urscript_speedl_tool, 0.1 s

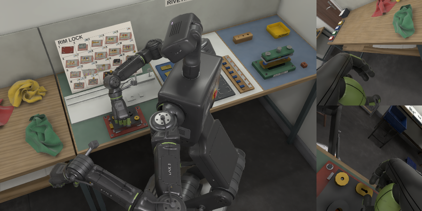R -190 1301 996, 0 100 1, 37 1 -93, 12, tips 17 28 106, 18 66 108, 6 44 74, -10 40 66, -21 39 59. L -343 1068 556, 0 100 1, 92 0 -39, 36, tips 15 -21 125, 24 -72 126, 6 -72 126, -10 -40 66, -22 -39 60. Base. Camera 2169, -2 76 65, 100 2 0

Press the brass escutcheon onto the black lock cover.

speedl(in_tool([0.000, 0.000, 0.000, 0.00, 0.00, 0.00]), a=5) # right
rq_move(233) # right
set_thumb([0.000, 0.000, 0.000]) # right
set_index([-0.003, -0.034, 0.001]) # right
set_middle([0.000, 0.000, 0.000]) # right
set_ring([0.000, 0.000, 0.000]) # right
set_little([0.000, 0.000, 0.000]) # right
speedl(in_tool([0.000, 0.000, 0.000, 0.00, 0.00, 0.00]), a=5) # left
rq_move(158) # left
set_thumb([0.000, 0.000, 0.000]) # left
set_index([0.000, 0.000, 0.000]) # left
set_middle([0.000, 0.000, 0.000]) # left
set_ring([0.000, 0.000, 0.000]) # left
set_little([0.000, 0.000, 0.000]) # left
set_base([0.000, 0.000, 0.00])
